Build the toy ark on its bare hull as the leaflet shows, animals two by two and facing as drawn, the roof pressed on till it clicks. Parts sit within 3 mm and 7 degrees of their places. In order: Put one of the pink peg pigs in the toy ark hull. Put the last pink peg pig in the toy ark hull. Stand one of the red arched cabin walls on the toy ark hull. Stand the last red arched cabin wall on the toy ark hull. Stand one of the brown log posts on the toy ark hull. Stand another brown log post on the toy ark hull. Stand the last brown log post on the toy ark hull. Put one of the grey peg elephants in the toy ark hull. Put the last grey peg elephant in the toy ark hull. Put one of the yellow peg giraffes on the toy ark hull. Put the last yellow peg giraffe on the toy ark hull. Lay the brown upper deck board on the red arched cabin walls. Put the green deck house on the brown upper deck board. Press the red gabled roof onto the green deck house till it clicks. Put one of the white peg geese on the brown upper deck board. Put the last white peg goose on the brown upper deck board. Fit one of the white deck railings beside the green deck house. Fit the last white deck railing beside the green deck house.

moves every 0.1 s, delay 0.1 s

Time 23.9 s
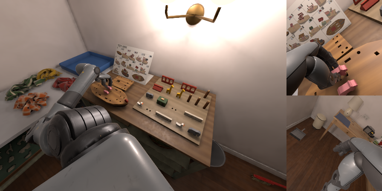C545 R645569201500600500586500449096t517487622i529606623m506607625r482607621e582526135 L437626396499600499445499416007t517466623i524442624m506442624r486457556e412594290 E552546

L500504500
L500504500
L500504500
L500504500
L500503500
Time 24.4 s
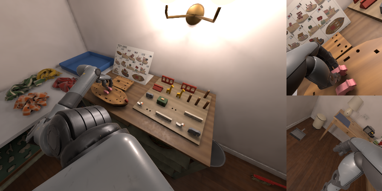C545 R645569201500600500586500449096t517487622i529606623m506607625r482607621e582526135 L437629396499600500445500416007t517466623i524442624m506442624r486457556e413594289 E552546

L500503500
L500504500
L500504500
hold
hold
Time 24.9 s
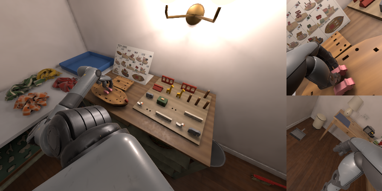C545 R645569201500600500586500449096t517487622i529606623m506607625r482607621e582526135 L437631396499600500446500416007t517466623i524442624m506442624r486457556e413595289 E552546

hold
L500501500t502483494i499510496m500508496
Lt499500500i500501500m500501500
Lt500501500i500499500m500499500
Lt500501500i500499500m500499500
Lt500501500i500498500m500498500
